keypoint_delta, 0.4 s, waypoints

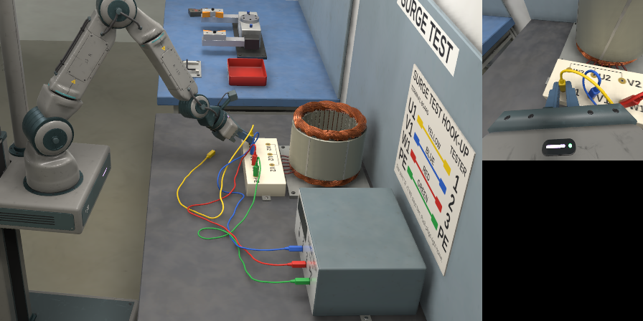R 70 1046 1865, 73 61 31, 40 0 -92, 12. Base. Camera 1115, 2 52 86, 100 -5 0

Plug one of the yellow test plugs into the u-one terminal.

R501499501501508486491508508 B500500500
